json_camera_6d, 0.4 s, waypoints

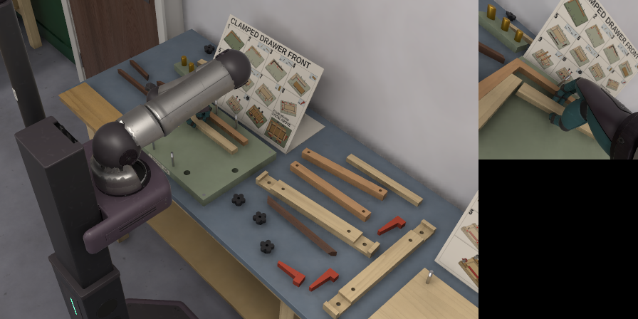R -134 -127 2086, 14 61 78, 74 -59 33, 23, tips 16 27 124, 25 64 125, 7 65 125, -10 42 56, -22 42 51. Base. Camera 1440, 0 -70 -71
{"arm": {"position": [-0.134, -0.127, 2.086], "rotation": [-0.660, -0.533, 0.531, 0.739, -0.589, 0.328], "gripper": 0.023, "thumb": [0.016, 0.027, 0.124], "index": [0.025, 0.064, 0.125], "middle": [0.007, 0.065, 0.125], "ring": [-0.010, 0.042, 0.056], "little": [-0.022, 0.042, 0.051]}, "base": [0.000, 0.000, 0.000]}

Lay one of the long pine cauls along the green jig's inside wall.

{"arm": {"position": [-0.134, -0.127, 2.086], "rotation": [-0.659, -0.533, 0.531, 0.739, -0.589, 0.327], "gripper": 0.030, "thumb": [0.015, 0.024, 0.124], "index": [0.025, 0.070, 0.125], "middle": [0.007, 0.069, 0.125], "ring": [-0.010, 0.041, 0.058], "little": [-0.021, 0.041, 0.052]}, "base": [0.000, 0.000, 0.000]}
